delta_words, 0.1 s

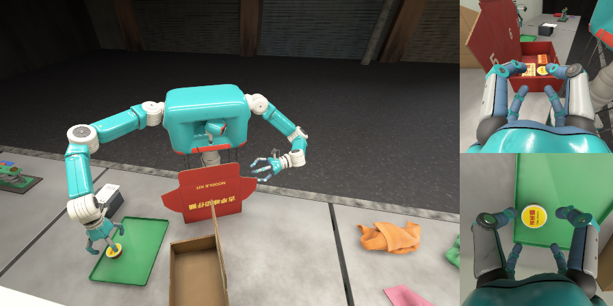R -470 749 402, 1 100 -2, 78 -2 -63, 79, tips 0 -47 123, 46 0 123, 0 46 123, -47 0 123. L 108 668 698, -95 22 -21, -30 -68 67, 44, tips 0 28 123, 29 0 123, 0 -29 123, -29 0 123. Base. Camera 1619, -1 62 78, 100 1 0

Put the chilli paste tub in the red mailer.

R left 1 down 27 tipleft 1 close 8t500505500i495500500m500495500r505500500 L right 0 close 1t500500500i499500500m500501500r499500500 B500500500
